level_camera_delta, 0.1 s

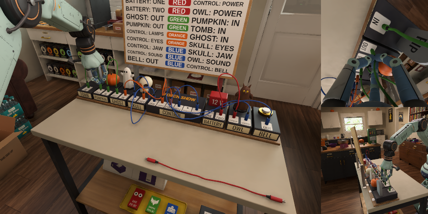R -290 390 794, 6 98 17, 40 -18 90, 1, tips 0 -8 147, 8 4 147, -7 6 148. Base. Camera 491, 0 56 83, 100 0 0

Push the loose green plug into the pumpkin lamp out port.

R498503498500500500499t500511494i486493492m514491491
